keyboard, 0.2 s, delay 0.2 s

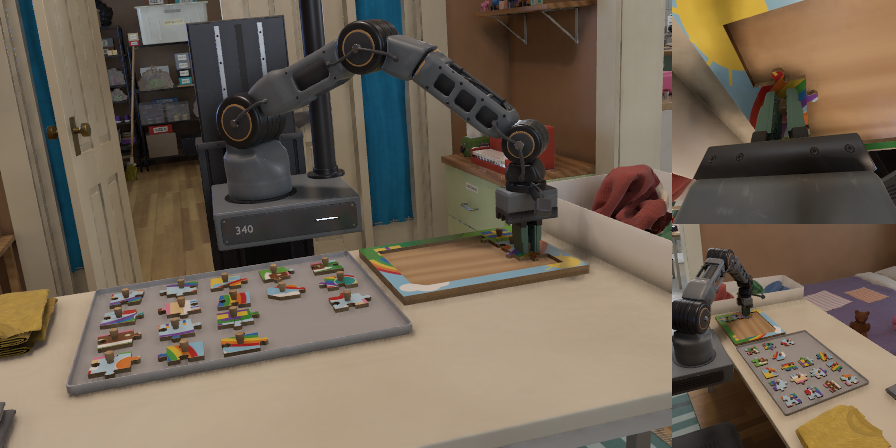R 312 394 1198, 0 100 0, -98 0 -20, 11. Base. Camera 424, -2 26 96, 100 9 0

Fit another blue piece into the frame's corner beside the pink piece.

> z16
